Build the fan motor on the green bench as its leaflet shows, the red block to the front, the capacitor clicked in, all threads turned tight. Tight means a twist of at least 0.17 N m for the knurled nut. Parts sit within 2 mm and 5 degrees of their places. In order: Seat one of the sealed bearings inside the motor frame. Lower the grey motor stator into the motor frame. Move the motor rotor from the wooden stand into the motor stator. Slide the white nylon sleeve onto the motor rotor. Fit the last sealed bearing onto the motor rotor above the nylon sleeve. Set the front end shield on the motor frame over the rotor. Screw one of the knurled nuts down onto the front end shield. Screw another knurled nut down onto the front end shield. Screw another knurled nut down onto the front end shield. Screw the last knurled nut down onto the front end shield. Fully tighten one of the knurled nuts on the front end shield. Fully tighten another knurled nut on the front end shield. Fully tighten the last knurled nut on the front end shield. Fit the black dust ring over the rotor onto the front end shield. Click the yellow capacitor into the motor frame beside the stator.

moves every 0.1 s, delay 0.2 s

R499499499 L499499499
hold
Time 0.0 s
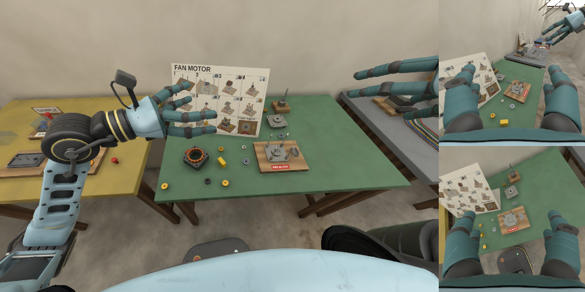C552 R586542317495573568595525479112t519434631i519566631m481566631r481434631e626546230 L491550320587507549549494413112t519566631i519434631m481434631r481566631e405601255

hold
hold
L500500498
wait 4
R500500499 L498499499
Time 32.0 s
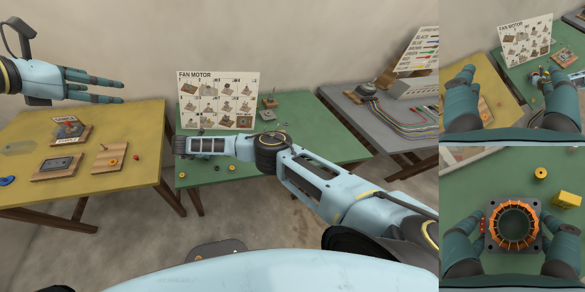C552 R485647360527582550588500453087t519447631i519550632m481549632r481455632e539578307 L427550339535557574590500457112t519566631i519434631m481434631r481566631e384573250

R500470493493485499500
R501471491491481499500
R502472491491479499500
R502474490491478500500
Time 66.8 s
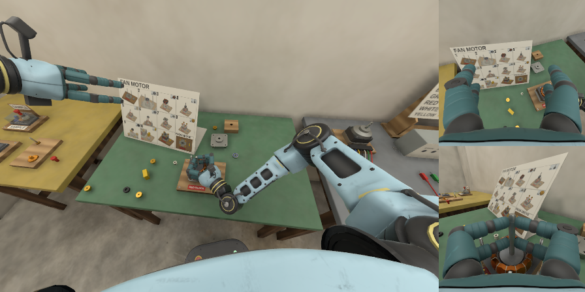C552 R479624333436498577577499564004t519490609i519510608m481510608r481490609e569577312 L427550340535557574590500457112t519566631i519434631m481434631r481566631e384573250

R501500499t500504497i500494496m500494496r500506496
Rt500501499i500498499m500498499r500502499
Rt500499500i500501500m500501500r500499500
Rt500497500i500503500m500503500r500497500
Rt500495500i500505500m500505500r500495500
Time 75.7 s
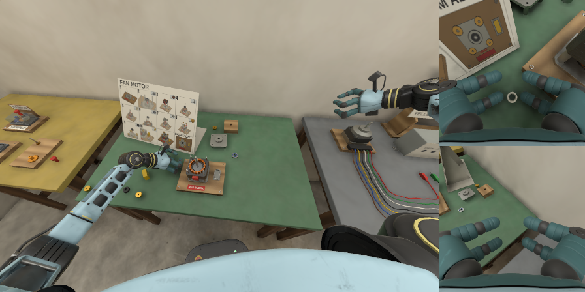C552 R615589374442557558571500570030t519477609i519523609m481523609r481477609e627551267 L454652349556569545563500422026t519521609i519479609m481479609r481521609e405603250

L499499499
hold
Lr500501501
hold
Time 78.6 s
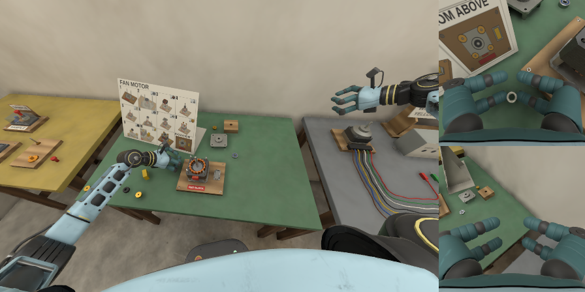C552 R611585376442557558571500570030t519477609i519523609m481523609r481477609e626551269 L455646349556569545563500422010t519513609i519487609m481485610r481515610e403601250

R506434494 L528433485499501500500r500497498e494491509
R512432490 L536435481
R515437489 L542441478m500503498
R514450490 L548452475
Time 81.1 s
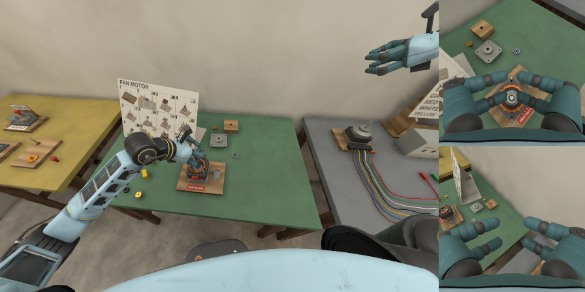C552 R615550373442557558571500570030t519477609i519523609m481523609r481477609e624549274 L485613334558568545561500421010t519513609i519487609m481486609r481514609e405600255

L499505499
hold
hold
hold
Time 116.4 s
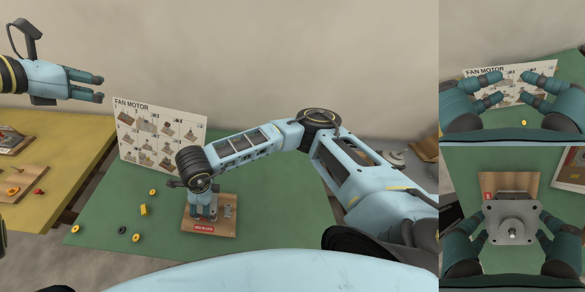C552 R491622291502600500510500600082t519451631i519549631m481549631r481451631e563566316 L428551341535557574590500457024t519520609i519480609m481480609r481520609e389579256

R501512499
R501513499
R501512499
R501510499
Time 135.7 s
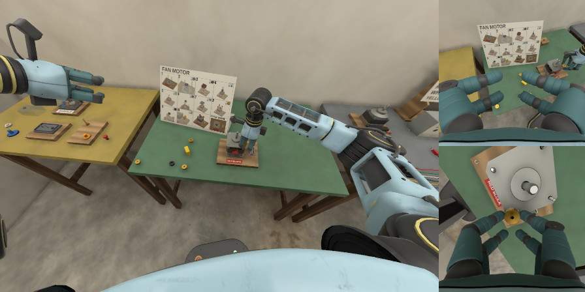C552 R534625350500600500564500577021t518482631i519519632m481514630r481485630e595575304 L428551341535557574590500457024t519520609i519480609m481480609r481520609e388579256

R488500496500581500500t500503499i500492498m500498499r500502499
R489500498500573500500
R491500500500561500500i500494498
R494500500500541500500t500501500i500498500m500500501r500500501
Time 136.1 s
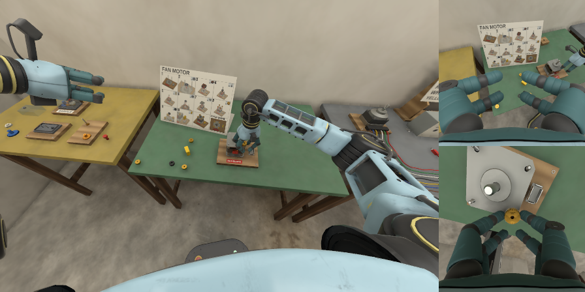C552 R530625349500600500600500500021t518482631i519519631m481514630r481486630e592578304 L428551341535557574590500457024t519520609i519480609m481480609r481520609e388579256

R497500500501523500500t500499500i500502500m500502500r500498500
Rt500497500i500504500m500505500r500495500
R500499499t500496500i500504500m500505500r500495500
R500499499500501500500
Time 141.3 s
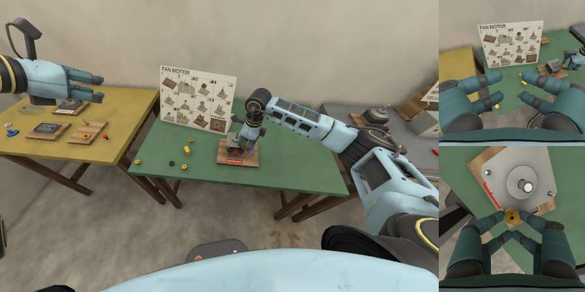C552 R534625350500600500565500576020t519482631i519518631m481507628r481494628e595573304 L428551341535557574590500457024t519520609i519480609m481480609r481520609e388579256

R488499496500581500500t500502499i500494498m500505501r500495501
R488499498500576500500i500495499m500505502r500495502
R490499500500563500500t500501500i500497499m500503501r500497501
R496499499500528500500t500501500i500499500m500499500r500501500
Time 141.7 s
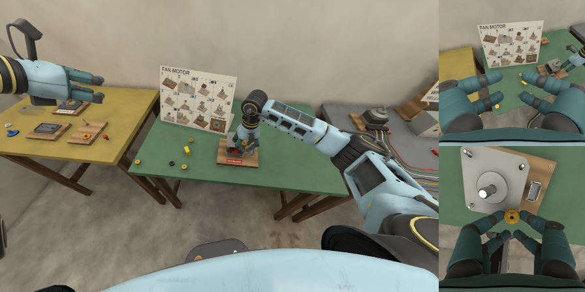C552 R530625349500600500599500489021t519482631i519519631m481512629r481489629e592578304 L428551341535557574590500457024t519520609i519480609m481480609r481520609e388579256

R502499498500490500500t500499500i500501500m500498499r500502499
R507499497500456500500t500497500i500503500m500500499r500500499
R511499499500435500500t500496500i500505500m500503500r500497500
R513499501500425500500
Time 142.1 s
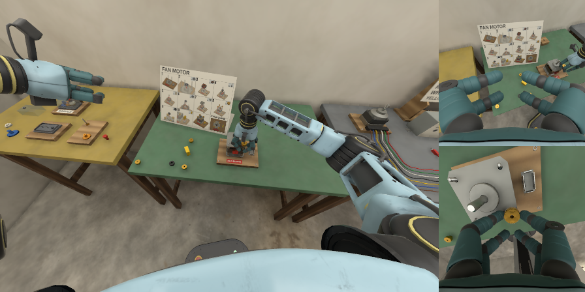C552 R529625349500600500598500480024t519480631i519520632m481511629r481489629e591578304 L428551341535557574590500457024t519520609i519480609m481480609r481520609e389579256

R513500503500421500500t500499500i500501500m500506501r500494501
R512500505500419501500m500507501r500493501
R510500507500418500500m500507501r500493501
R508499510500418500500m500505501
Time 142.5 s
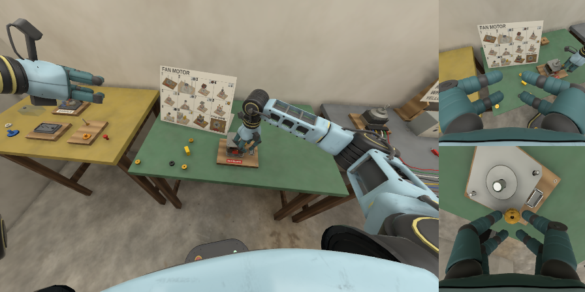C552 R533625349500600500587500549030t519477631i519524632m481515630r481485630e594576304 L428551341535557574590500457024t519520609i519480609m481480609r481520609e388579256

R506499511500419500500r500496501
R503499511500428500500m500502501
R501500508500441500500
R500499505500461500500
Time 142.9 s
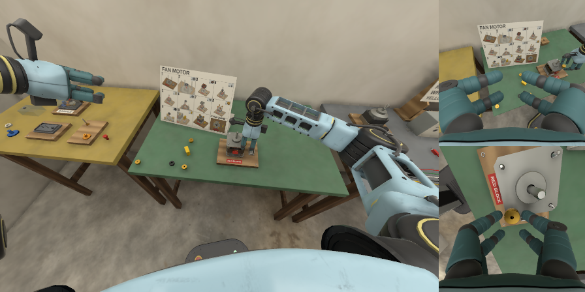C552 R535625353500600500519500598029t519478631i519523632m481521631r481479631e595572305 L428551341535557574590500457024t519520609i519480609m481480609r481520609e388579256

R500500502500478500500
hold
Ri500499499
hold
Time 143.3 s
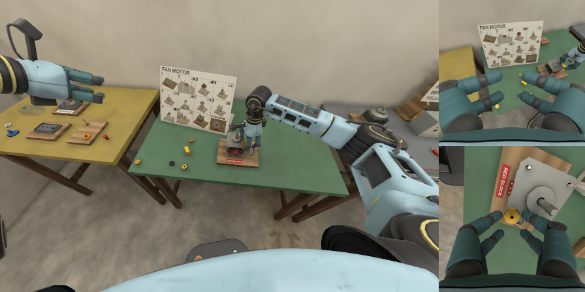C552 R535625354500600500476500597029t519478631i519523632m481522631r481478631e594571306 L428551341535557574590500457024t519520609i519480609m481480609r481520609e388579256

hold
R499498498500501500500t500505500i500495500m500495500r500505500
R499498498500504500500t500509497i500487496m500487496r500512496
R500498496500517500500t500520492i500471487m500471487r500528487
R500499494500532500500t500522489i500467482m500467482r500532483
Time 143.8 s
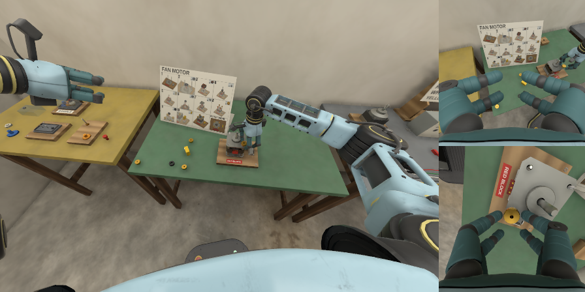C552 R535625355500600500475500597027t519478631i519522631m481521631r481479631e594571306 L428551341535557574590500457024t519520609i519480609m481480609r481520609e388579256

R500499491500551500500t500515494i500477490m500484492r500516493
R498498488500566500500t500511496i500481493m500494498r500506498e501511495
R496498487500576500500t500512496i500480492m500494497e499512496
R493498488500580500500i500479491m500492496r500508496
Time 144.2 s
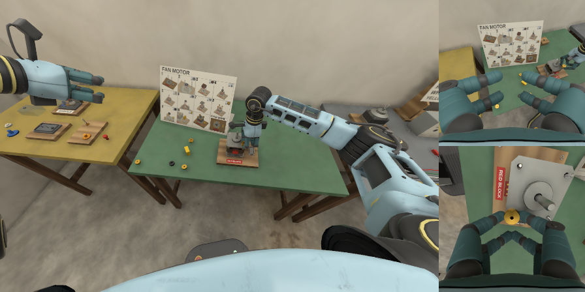C552 R535625353500600500502500600018t518483630i519518630m481505626r481494626e595571305 L428551341535557574590500457024t519520609i519480609m481480609r481520609e388579256

R491499489501581500500
R489499491501582500500t500511496i500481492m500494497r500506497
R488499494501582500500t500510497i500482493m500495498r500504498
R487499496500581501500t500509497i500484494m500497499r500503499
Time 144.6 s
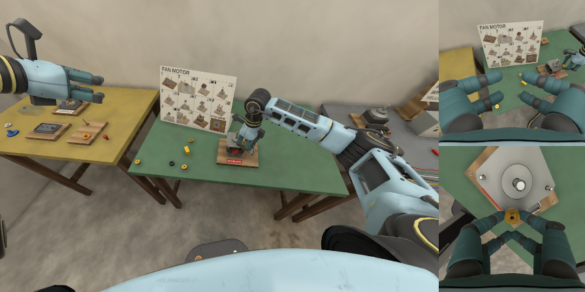C552 R533625350500600500575500566019t518483630i519518630m481506626r481494626e594575304 L428551341535557574590500457024t519520609i519480609m481480609r481520609e388579256

R488499499500574501500t500508497m500498499r500502499
R490499500500560500500t500506498i500489496m500498499r500501500
R496499499500525500500t500502500i500496499m500499500
R502498497500487500500t500499500i500501500m500501500r500499500
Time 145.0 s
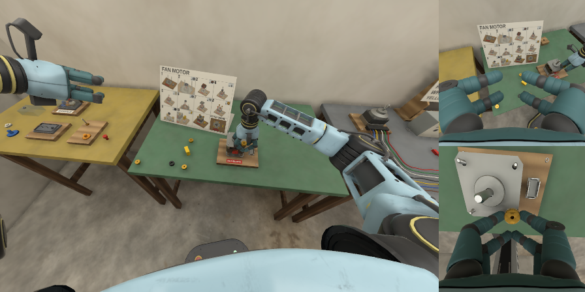C552 R530625349500600500599500486019t518483630i519518631m481506627r481493627e591578304 L428551341535557574590500457024t519520609i519480609m481480609r481520609e388579256

R507499497500454500500t500497500i500503500m500503500r500497500
R511499498500434500500t500497500i500503500m500503500
R513499500500424500500
R513500503500420500500t500499500
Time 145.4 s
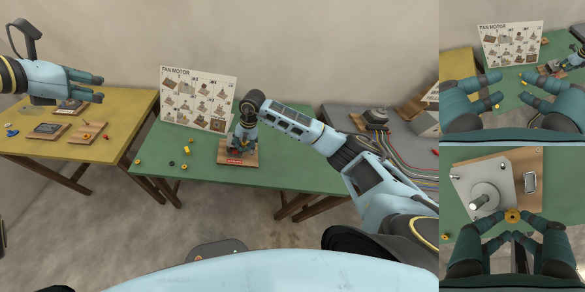C552 R530625349500600500599500489025t518481630i519521631m481508627r481492627e592577304 L428551341535557574590500457024t519520609i519480609m481480609r481520609e388579256

R512500506500419500500i500499500m500508502r500493502
R510500508500418500500t500499500i500499500m500510503r500491503
R508499510500418500500m500510503r500490503
R506499510500419500500t500504501i500495500m500503503r500497503
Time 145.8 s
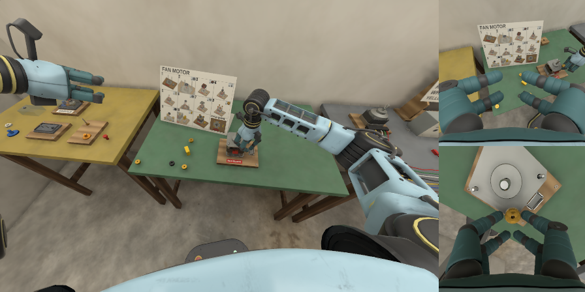C552 R533625350500600500581500559027t518479631i519522631m481511627r481489627e594574304 L428551341535557574590500457024t519520609i519480609m481480609r481520609e388579256

R503499511500425500500t500507498i500489497m500491498r500508498
R501499509500437500500t500503500i500496500m500499501r500501501
R500499503500472500500t500506497i500489496m500490496r500509497
R501499497500510500500t500513495i500479491m500483492r500516493
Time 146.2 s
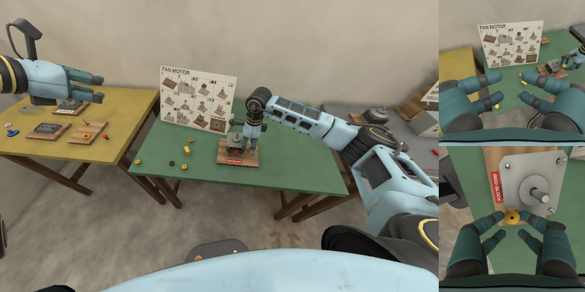C552 R535625353500600500508500600022t518481631i519519631m481517631r481483630e595571305 L428551341535557574590500457024t519520609i519480609m481480609r481520609e388579256

R500499492500544500500t500517493i500474488m500478489r500522489
R499499489500565500500t500515494i500476489m500485492r500515492e501510495
R497499487500575500500i500477490m500489495r500511495
R494499487500580500500t501513496i500479492m500492497r500508497
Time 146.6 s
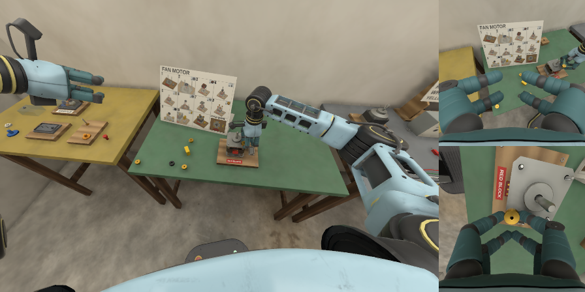C552 R535625353500600500499500600019t518482630i519517630m481505626r481494627e595571305 L428551341535557574590500457024t519520609i519480609m481480609r481520609e388579256

R492499489501581500500t501512496i500481492m500494497r500507497
R490499490501582500500t500511497i500482493m500495498r500505498
R488499493501582500500t500509498i500485495m500497499r500503499
R487499496500581501500t500507498i500487496m500500501r500501500
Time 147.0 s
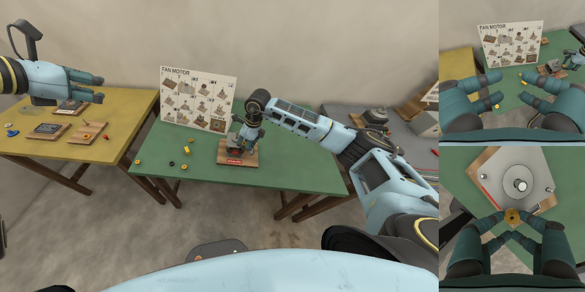C552 R533625350500600500572500569019t519483630i519518631m481505627r481494627e594575304 L428551341535557574590500457024t519520609i519480609m481480609r481520609e388579256

R488499498500576501500t500505499i500490497m500502501r500498501
R490499500500563500500t500503499i500493498m500502501r500498501
R496499499500528500500t500501500i500497499m500500499r500499500
R501499498500490500500t500499500i500501500
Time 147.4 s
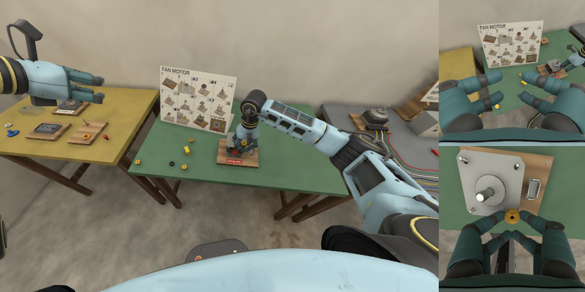C552 R529625349500600500598500480020t519483631i519519631m481507628r481492628e591578304 L428551341535557574590500457024t519520609i519480609m481480609r481520609e388579256

R507499497500456500500t500497500i500503500m500502500r500498500
R511499498500435500500t500496500i500504500m500504500r500496500
R513500500500425500500
R513500503500420500500t500499500m500506501r500495501
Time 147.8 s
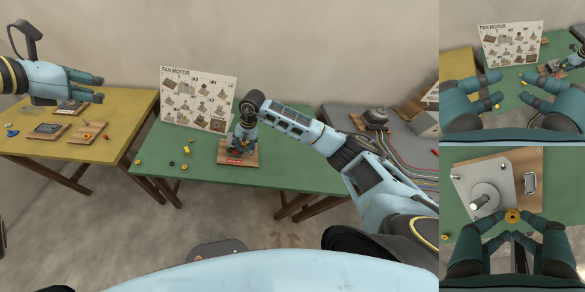C552 R529625349500600500598500480023t519481631i519521631m481507627r481491628e591578304 L428551341535557574590500457024t519520609i519480609m481480609r481520609e388579256

R512500506500419500500i500499500m500508502r500493502
R510500508500418500500t500499500m500509503r500492502
R508499510500418500500m500508503r500493502
R506499510499419500500t500504500i500495500m500501502r500499502
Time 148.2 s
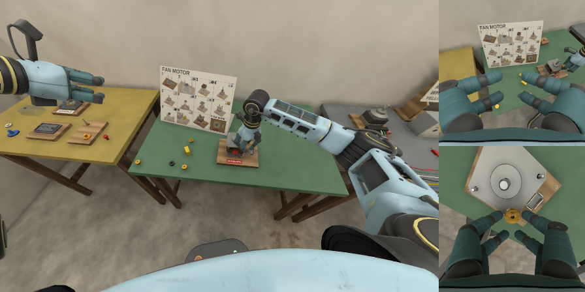C552 R533625350500600500581500558029t519478631i519523631m481513628r481486629e594574304 L428551341535557574590500457024t519520609i519480609m481480609r481520609e388579256

R503499511500424500500t500508497i500488496m500490497r500510497
R501499509500437500500t500504500i500496500m500498500r500502500
R500499503500472500500t500507498i500488496m500489496r500511496e497500502
R501499497500510500500t500514495i500477491m500482492r500518492
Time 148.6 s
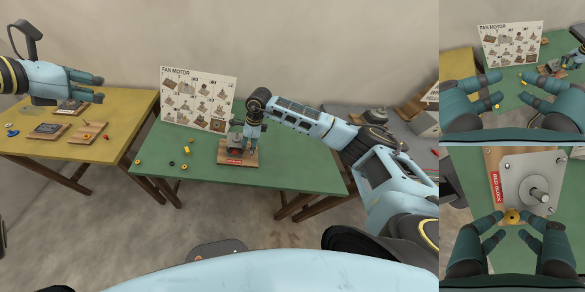C552 R535625353500600500508500600022t519481631i519519631m481517631r481483631e595571305 L428551341535557574590500457024t519520609i519480609m481480609r481520609e388579256

R501499492500544500500t500519491i500471485m500475487r500524487
R499499488500565500500t500516493i500475488m500485492r500515492
R497499487500575500500t500514495i500479491m500491496r500509496
R494499488500580500500t500511497i500482493m500494498r500506498
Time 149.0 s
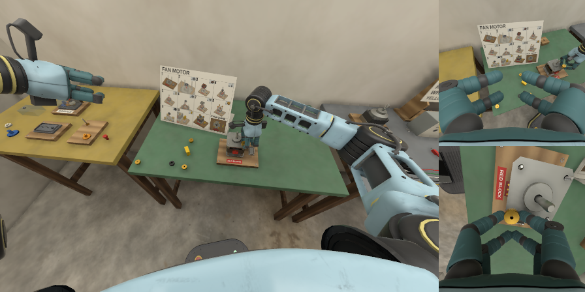C552 R535625353500600500499500600019t519482630i519517631m481506626r481494626e595571305 L428551341535557574590500457024t519520609i519480609m481480609r481520609e388579256

R492499489500581500500t500509497i500484494m500496499r500504499
R490499490501582500500t500508498i500486495m500498500r500502500
R488499493501582500500t500506498i500489496m500501500r500499500
R487499495501581500500t500504499i500491497m500503501r500497501e487514501
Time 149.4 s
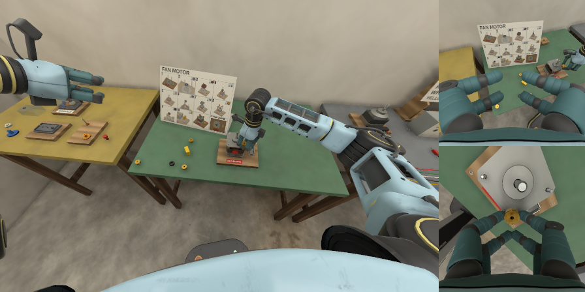C552 R533625350500600500580500561019t519482630i519518631m481506627r481494627e594575304 L428551341535557574590500457024t519520609i519480609m481480609r481520609e388579256

R488499498500576500500t500503499i500493498m500504501r500496501e486514501
R490499499500563501500t500502500i500495499
R495499499500528500500t500501500i500498500m500499500r500501500
R501499497500490500500t500499500i500501500m500499500r500501500
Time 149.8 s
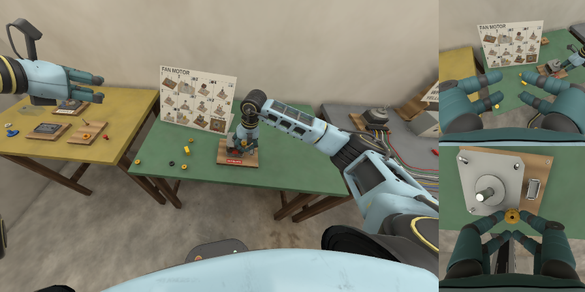C552 R530625349500600500599500490020t519482631i519519631m481508628r481491628e592578304 L428551341535557574590500457024t519520609i519480609m481480609r481520609e388579256

R507499497500456500500t500497500i500503500m500501500r500499500
R511499498500435500500t500496500i500504500m500503500r500497500
R513500501500425500500t500497500
R513500504500420500500t500500499i500501499m500505500r500495500
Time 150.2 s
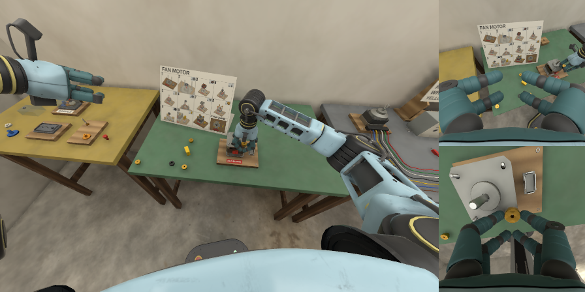C552 R529625349500600500598500480024t519481631i519521632m481509628r481491628e591578304 L428551341535557574590500457024t519520609i519480609m481480609r481520609e388579256

R512500506500419500500t500501500m500508502r500492502
R510500508499418500500t500500501m500509502r500492502
R508499509500418500500t500499501i500499500r500493502
R505499510499419500500t500499500m500505501r500495501
